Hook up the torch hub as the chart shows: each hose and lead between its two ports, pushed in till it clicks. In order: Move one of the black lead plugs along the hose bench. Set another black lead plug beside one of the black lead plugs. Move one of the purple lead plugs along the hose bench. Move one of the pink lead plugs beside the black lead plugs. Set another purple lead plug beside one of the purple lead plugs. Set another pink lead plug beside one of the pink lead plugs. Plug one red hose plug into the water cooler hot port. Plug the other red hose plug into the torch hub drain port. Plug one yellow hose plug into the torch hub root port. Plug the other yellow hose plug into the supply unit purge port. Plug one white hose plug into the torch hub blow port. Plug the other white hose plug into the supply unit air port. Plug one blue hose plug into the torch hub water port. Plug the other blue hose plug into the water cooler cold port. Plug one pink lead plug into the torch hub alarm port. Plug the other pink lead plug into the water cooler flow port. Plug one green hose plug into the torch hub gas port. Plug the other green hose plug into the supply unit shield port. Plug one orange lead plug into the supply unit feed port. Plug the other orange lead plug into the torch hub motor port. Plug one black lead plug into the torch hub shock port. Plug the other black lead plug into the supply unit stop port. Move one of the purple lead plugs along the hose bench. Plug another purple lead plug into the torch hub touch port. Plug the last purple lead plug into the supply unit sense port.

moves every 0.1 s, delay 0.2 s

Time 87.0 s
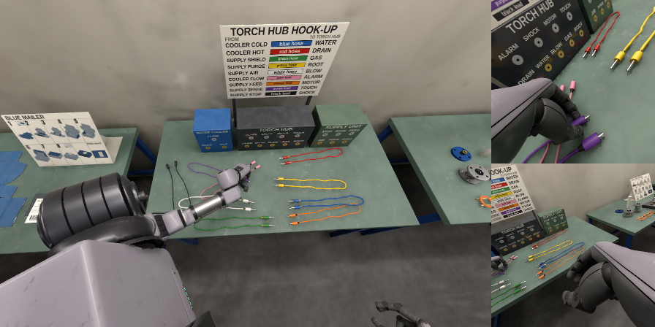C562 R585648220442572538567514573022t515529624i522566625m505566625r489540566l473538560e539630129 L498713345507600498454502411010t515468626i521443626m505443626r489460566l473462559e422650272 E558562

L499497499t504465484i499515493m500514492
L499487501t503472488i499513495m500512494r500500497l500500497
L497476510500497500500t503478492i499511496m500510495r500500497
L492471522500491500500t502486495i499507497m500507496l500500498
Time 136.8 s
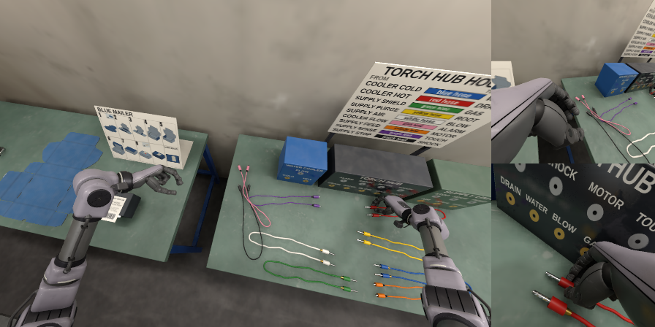C564 R653713300486599504504496600007t515535624i521559626m505556625r489540560l473538555e614626222 L437647303563572471473486405023t515472624i522434625m505434625r489460566l473462559e384630215 E500564

R491477494499503500500t503524491i499486495m500489495r500501498l500501498
R483470488498507500500t503522492i499487495r500501498l500501498
R472468484497510500500t502520493i499488496m500490495
R466469488496512501500t502519494m500491496r500501499l500501499
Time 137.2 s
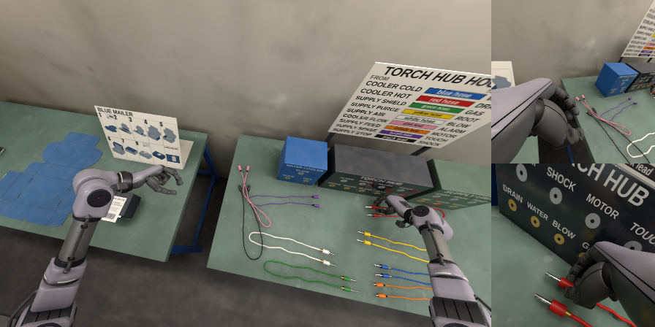C564 R649704298487599503509498600008t514534624i521559626m505556625r488542557l472539552e619622208 L437647303564572471473486405023t515472624i522434625m505434625r489460566l473462559e384630215 E500564

R463470496495514502500t502519494i499489497
R463472507495517502500t502518494
R464475516495519502500
R465478519495520503500
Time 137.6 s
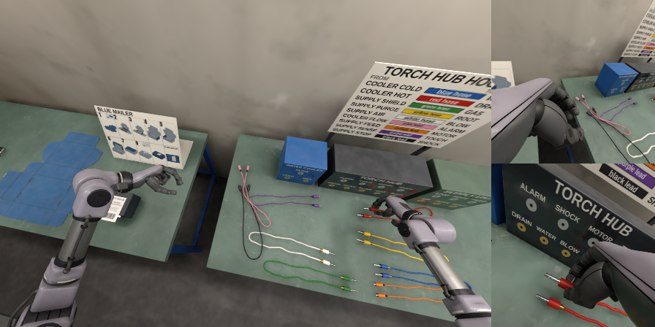C564 R637693295486599499525504597009t514534625i521558626m505556626r488543556l472540551e622616196 L437647303564572471473486405023t515472624i522434625m505434625r489460566l473462559e384630215 E500564

R466481517494520504500
R466484513494520504500i499490496
R464486512494520504500
R463489510494521504500
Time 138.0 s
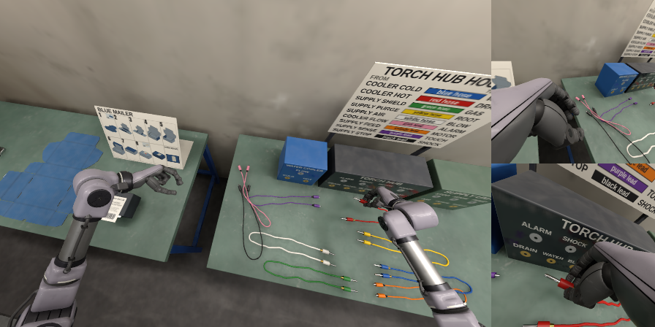C564 R620683302480598496555514582008t514534625i521558626m505556626r488543556l472540551e612629201 L437647303563572471473486405023t515472624i522434625m505434625r489460566l473462559e384630215 E500564

R463492508495521504500
R462495505495521505500
R462498504495520506500
R462502504495521506500
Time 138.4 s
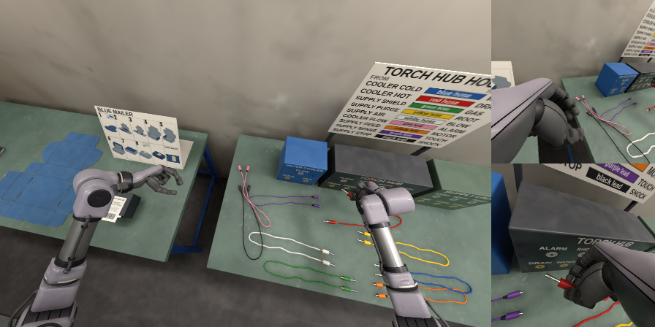C564 R606679305474596497574522563008t514534625i521558626m505556626r488543556l472540551e593643210 L437647303563572471473486405023t515472624i522434625m505434625r489460566l473462559e384630215 E500564

R463506502496521506500
R463509500497521507500
R466512498497521507500
R468516497497521507500
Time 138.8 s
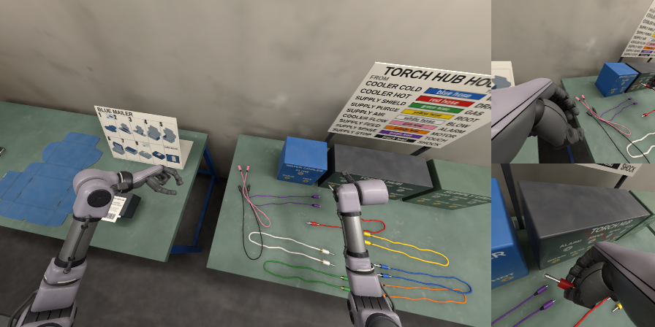C564 R588681306463593502588534533008t514534625i521558626m505556626r488543556l472540551e573650218 L437647303563572471473486405023t515472624i522434625m505434625r489460566l473462559e384630215 E500564

R469521496498521507500
R469526494499521507500
R472529494499519506500
R478533497500516505500
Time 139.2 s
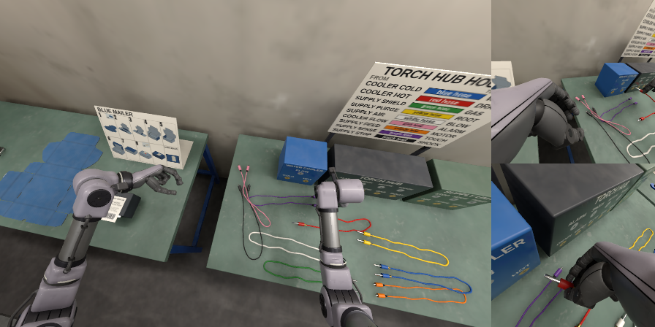C564 R576687305457590511590543507008t514534625i521558626m505556626r488543556l472540551e558652219 L437647303563572471473486405023t515472624i522434625m505434625r489460566l473462559e384630215 E500564

R485532502500513504500
R493524507500509503500
R499514510501505502500
R502506507
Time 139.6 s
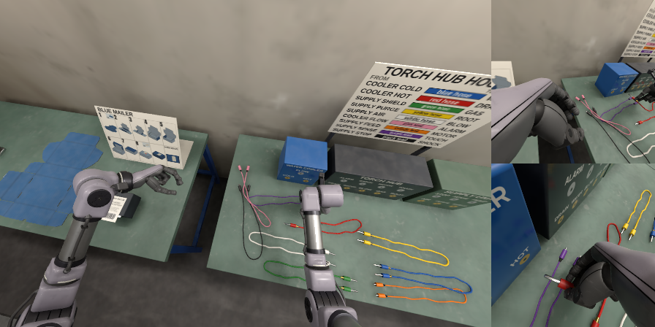C564 R567701306454586521586549486008t514534625i521558626m505556626r488543556l472540551e551652219 L437647303563572471473486405023t515472624i522434625m505434625r489460566l473462559e384630215 E500564

R501502502500501500500
hold
hold
hold
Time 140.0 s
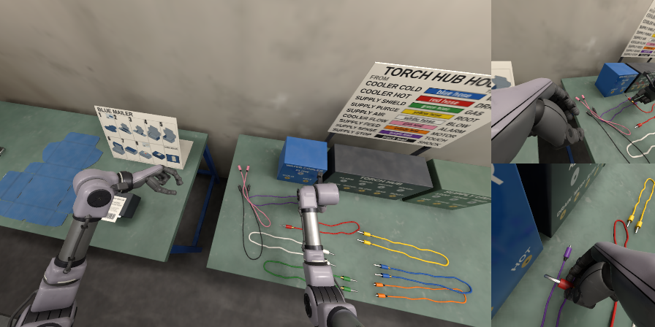C564 R568703308454586523585550484008t514534625i521558626m505556626r488543556l472540551e552652220 L437647303563572471473486405023t515472624i522434625m505434625r489460566l473462559e384630215 E500564

hold
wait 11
R502499506499503500500
R503498513497506501500
R504497518497507501500
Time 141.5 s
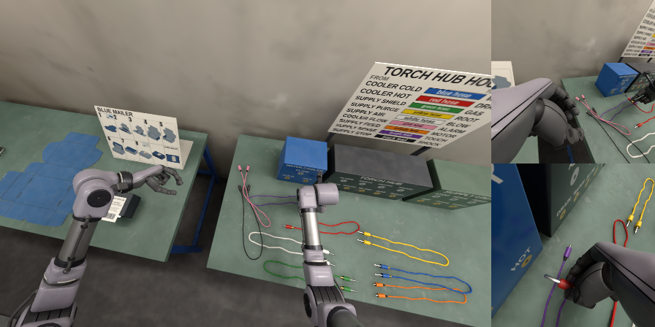C564 R568703308454586523585550484008t514534625i521558626m505556626r488543556l472540551e552651221 L437647303563572471473486405023t515472624i522434625m505434625r489460566l473462559e384630215 E500564

R504497519498506500500
R503499515
R502500512499501500500
R502500509
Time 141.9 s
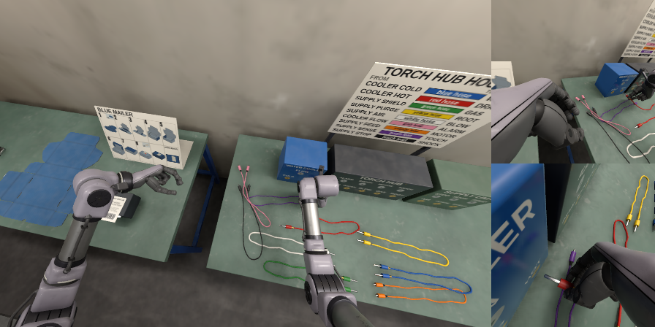C564 R569702315456586524583550475008t514534625i521558626m505556626r488543556l472540551e553650230 L437647303563572471473486405023t515472624i522434625m505434625r489460566l473462559e384630215 E500564

R502499507
R501500505
R500500505
hold
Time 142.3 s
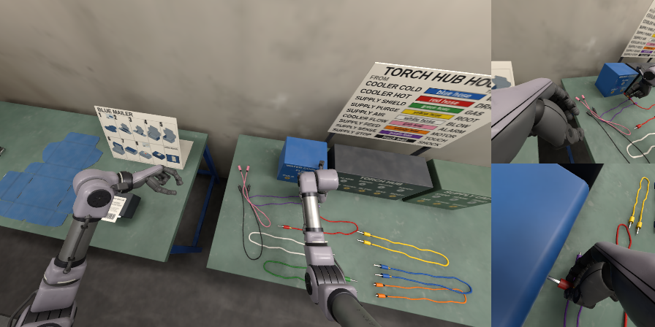C564 R570702319455586523583550474008t514534625i521558626m505556626r488543556l472540551e554648233 L437647303563572471473486405023t515472624i522434625m505434625r489460566l473462559e384630215 E500564

hold
hold
hold
R501498504502500499500t504526490i499486495m500487494r500500501
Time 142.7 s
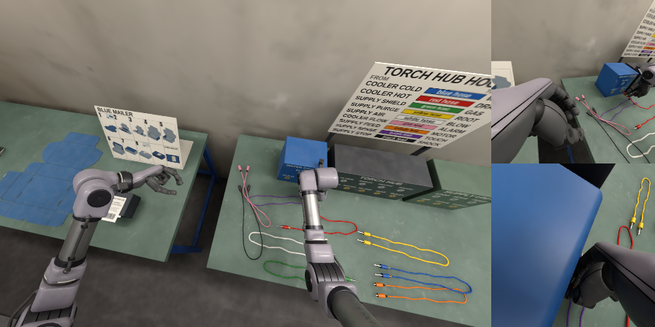C564 R570702320455587523583550474008t514534625i521558626m505556626r488543556l472540551e553648234 L437647303563572471473486405023t515472624i522434625m505434625r489460566l473462559e384630215 E500564

R502497508504500499500t506538482i498480491m500482490
R502496511504500499500t506539481i498479491m500481490
R502496513504500499500m500481489
R502496514t507538480m500480489r500500499
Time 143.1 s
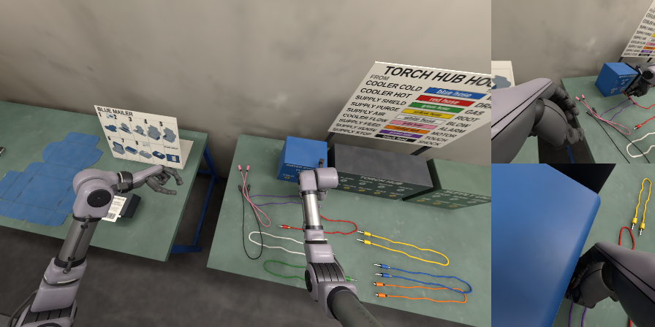C564 R571702322456586526583549476007t513535625i521558626m505556626r488543556l472540551e554648235 L437647303563572471473486405023t515472624i522434625m505434625r489460566l473462559e384630215 E500564

R502496516
R502496518
R502496517
R502496512
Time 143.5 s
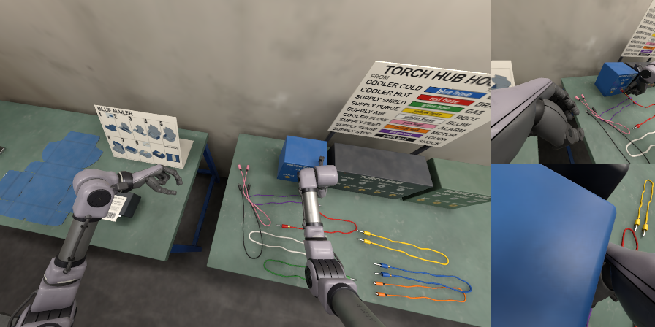C564 R571702325457586527584549476007t512536624i521558626m505557626r488543556l472540551e554647238 L437647303563572471473486405023t515472624i522434625m505434625r489460566l473462559e384630215 E500564

hold
hold
R501498506499500501500t507537482i498478491
R500500502497500502500t506528488i499485493m500486492r500499502l500499502
R500500501t504508497i500498498m500499497r500499505l501498505
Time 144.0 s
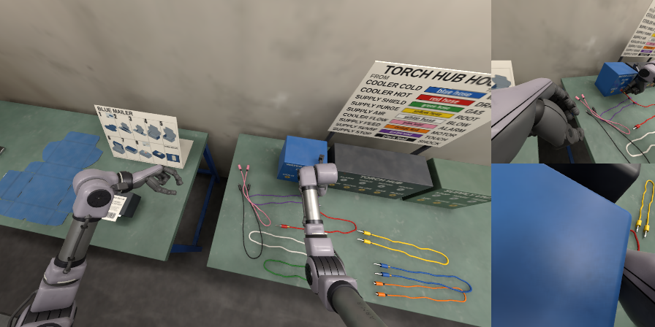C564 R572702325456586525583549475007t512536624i521558626m505557626r488543556l472540551e554647239 L437647303563572471473486405023t515472624i522434625m505434625r489460566l473462559e384630215 E500564

Rt503494500i501508500m500508499r500499507l500499505
R501499500500500500500t503492500i501508500m500509500r500500507l500499505
R502497498t502492500i501507500m500508500r500499505l500499504
R503490487499498499500t500496500i500503499m500503500r500499504l500499503
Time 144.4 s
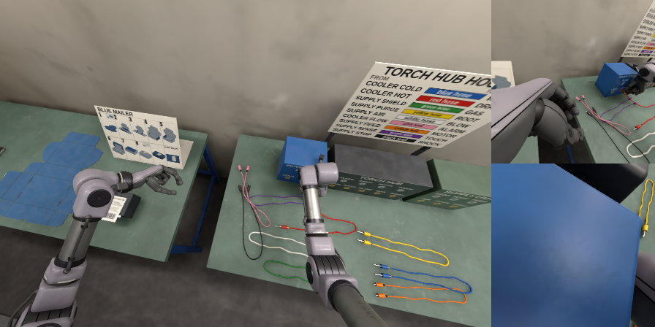C564 R571702325455586524583550474013t514533624i522562626m505561625r488541561l473538556e555646239 L437647303563572471473486405023t515472624i522434625m505434625r489460566l473462559e384630215 E500564

R504484475500496499500
R504482469500490497500t500501500i500499500
R502485469499484495500
R499489475499480493500
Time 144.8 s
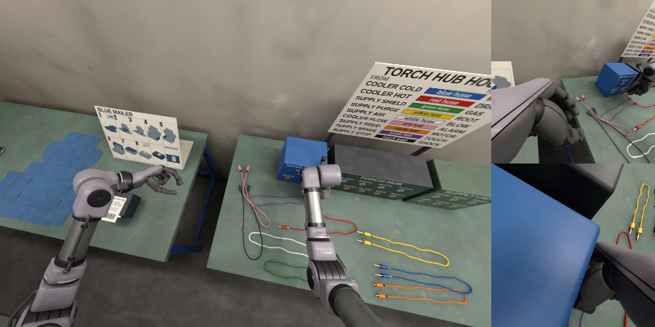C564 R573697318456587522585548478024t515527624i522566625m505566625r489540566l473537559e555649231 L437647303563572471473486405023t515472624i522434625m505434625r489460566l473462559e384630215 E500564

R498492480500477493500
R498495485501477493500
R498497487501477493500
R496498486502477493500
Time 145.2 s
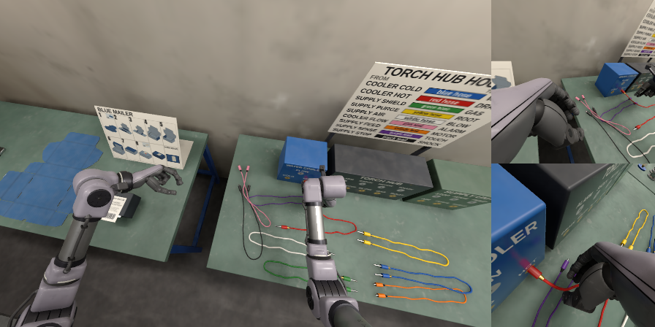C564 R573692307461592507592538508023t515528624i522566625m505566625r489540566l473537559e553651221 L437647303563572471473486405023t515472624i522434625m505434625r489460566l473462559e384630215 E500564

R496498485503477493500
R496499483503477493500
R496499482504477493500
R496499481505477494500
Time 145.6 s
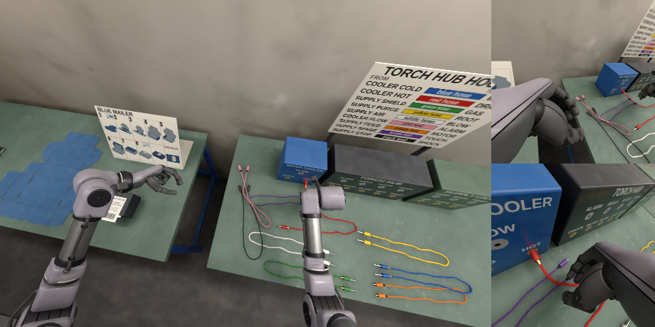C564 R572692301469595500588529537023t515528624i522566625m505566625r489540566l473537559e549652211 L437647303563572471473486405023t515472624i522434625m505434625r489460566l473462559e384630215 E500564

R496500481505477495500
R496501481505478495500
R496501480506478495500
R496501478507478496500
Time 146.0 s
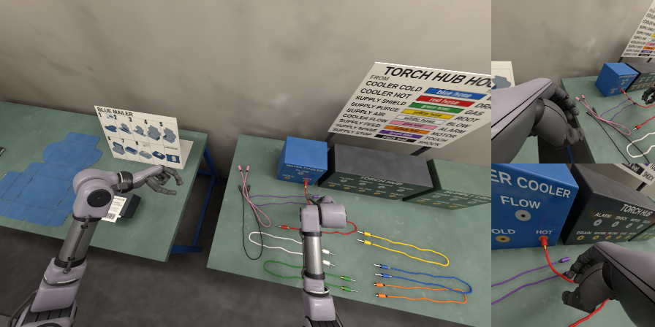C564 R570692292480598497570517569023t515528624i522566625m505566625r489540566l473537559e548652197 L437647303563572471473486405023t515472624i522434625m505434625r489460566l473462559e384630215 E500564

R497502477507478497500
R497502476507478497500
R496503476506479498500
R496503476506481499500
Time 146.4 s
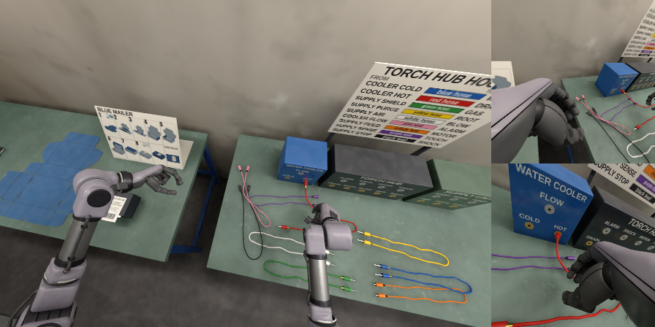C564 R569692284486599500548507588023t515528624i522566625m505566625r489540566l473537559e551648180 L437647303563572471473486405023t515472624i522434625m505434625r489460566l473462559e384630215 E500564

R497503477506483499500
R498503481504488500500
R498503487502493500500
R499501494501497500500
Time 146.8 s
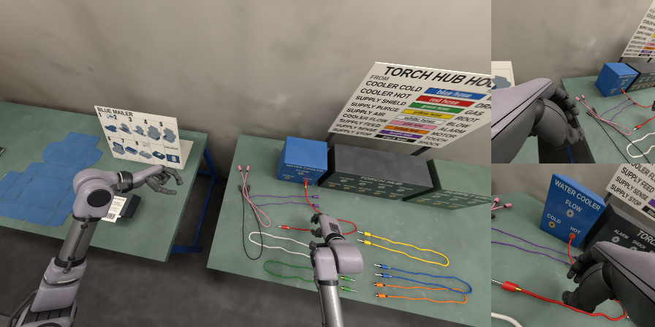C564 R568693273487599505522498598023t515528624i522566625m505566625r489540566l473537559e558642167 L437647303563572471473486405023t515472624i522434625m505434625r489460566l473462559e384630215 E500564

hold
hold
hold
B501504500
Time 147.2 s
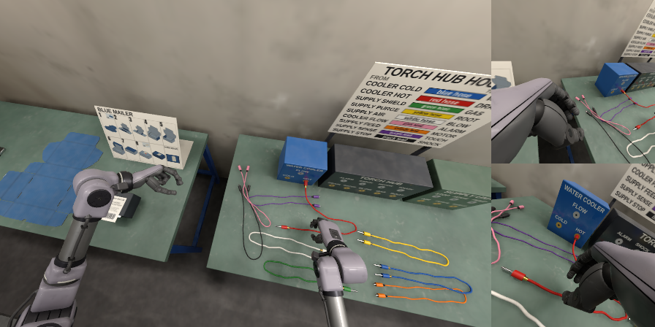C564 R567694272487599506519497598023t515528624i522566625m505566625r489540566l473537559e559641165 L437647303563572471473486405023t515472624i522434625m505434625r489460566l473462559e384630215 E500564

B503517502
B506532504
B508542506
B508543506
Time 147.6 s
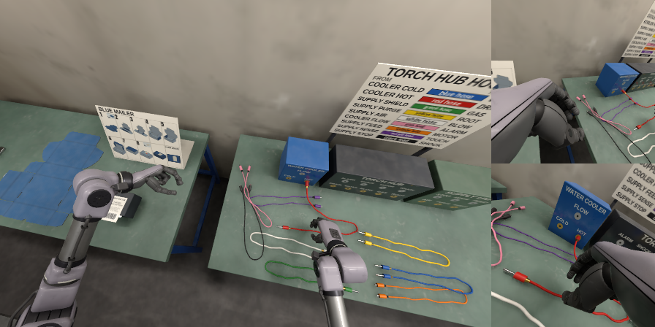C564 R567694272487599506519497598023t515528624i522566625m505566625r489540566l473537559e562641164 L437647303563572471473486405023t515472624i522434625m505434625r489460566l473462559e386630215 E500564

B506534505
B503517502
hold
hold
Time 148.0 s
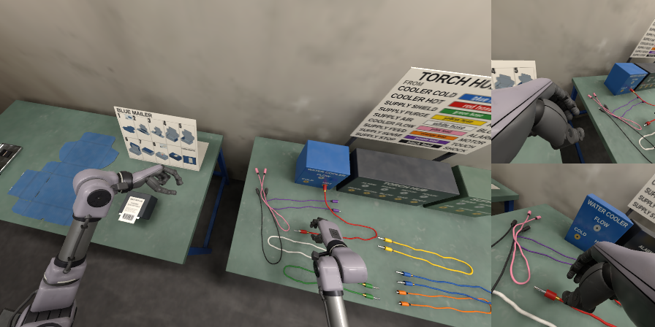C564 R567694272487599506519497598023t515528624i522566625m505566625r489540566l473537559e559641165 L436647303563572471473486405023t515472624i522434625m505434625r489460566l473462559e384630215 E500564

hold
hold
hold
hold
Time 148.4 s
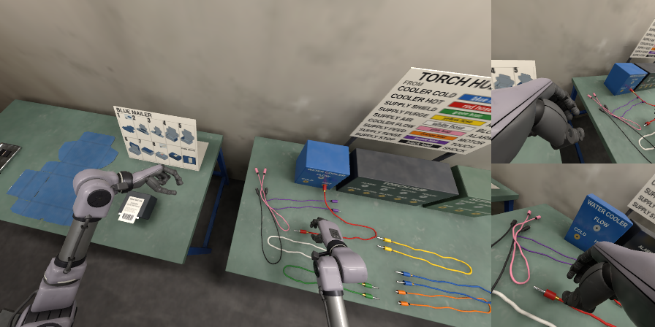C564 R567694272487599506519497598023t515528624i522566625m505566625r489540566l473537559e559641165 L437647303563572471473486405023t515472624i522434625m505434625r489460566l473462559e384630215 E500564

R499507500
R498514501500499500500
R497519502500498500500
R496522502500497500500
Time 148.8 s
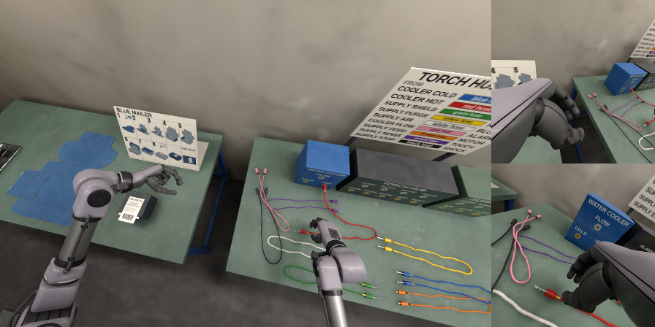C564 R567698272487599506518497598023t515528624i522566625m505566625r489540566l473537559e559641165 L437647303563572471473486405023t515472624i522434625m505434625r489460566l473462559e384630215 E500564

R495523501500497500500
R496523501500497500500
R498522501
R500520501
